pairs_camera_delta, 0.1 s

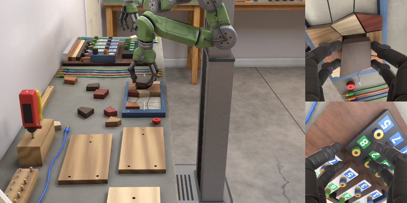R -131 -425 2367, 0 92 40, 76 25 -60, 45, tips 19 -31 147, 18 30 147, -18 30 147, -18 -30 146. L -43 -93 1747, -10 87 49, -97 -19 15, 44, tips 19 30 146, 18 -30 146, -18 -34 147, -18 34 147. Base. Camera 679, 0 -92 -40

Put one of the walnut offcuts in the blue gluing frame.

R: position x=+0 y=+0 z=+0 grip=-1 thumb thumb_x=+0 thumb_y=-1 thumb_z=+0 index index_x=+0 index_y=+1 index_z=+0 middle middle_x=+0 middle_y=+0 middle_z=+0 ring ring_x=+0 ring_y=+1 ring_z=+0 | L: position x=+0 y=+3 z=+1 grip=-15 thumb thumb_x=+0 thumb_y=-2 thumb_z=+0 index index_x=+0 index_y=+3 index_z=+0 middle middle_x=+0 middle_y=+7 middle_z=-1 ring ring_x=+0 ring_y=-8 ring_z=-1 | base forward=+0 left=+0 turn_left=+0.0
